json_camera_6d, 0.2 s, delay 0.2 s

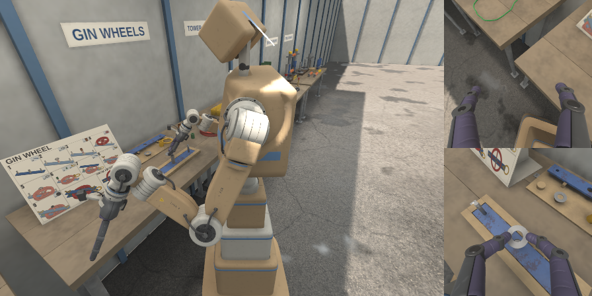R -284 17 1148, -58 75 32, -17 -50 85, 24, tips 0 -20 146, 0 21 147. L -363 250 615, -48 83 29, -32 -47 82, 126, tips 0 75 146, 0 -74 147. Base. Camera 678, -4 -86 -51
{"right": {"position": [-0.284, 0.017, 1.148], "rotation": [-0.800, -0.437, -0.412, -0.168, -0.496, 0.852], "gripper": 0.024, "thumb": [0.000, -0.020, 0.146], "index": [0.000, 0.021, 0.147]}, "left": {"position": [-0.363, 0.250, 0.615], "rotation": [-0.818, -0.307, -0.487, -0.315, -0.469, 0.825], "gripper": 0.126, "thumb": [0.000, 0.075, 0.146], "index": [0.000, -0.074, 0.147]}, "base": [0.000, 0.000, 0.000]}

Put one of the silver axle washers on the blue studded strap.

{"right": {"position": [-0.272, 0.022, 1.153], "rotation": [-0.801, -0.435, -0.411, -0.168, -0.496, 0.852], "gripper": 0.010, "thumb": [0.000, -0.013, 0.144], "index": [0.000, 0.012, 0.144]}, "left": {"position": [-0.364, 0.250, 0.615], "rotation": [-0.818, -0.307, -0.486, -0.315, -0.467, 0.826], "gripper": 0.126, "thumb": [0.000, 0.075, 0.146], "index": [0.000, -0.074, 0.147]}, "base": [0.000, 0.000, 0.000]}
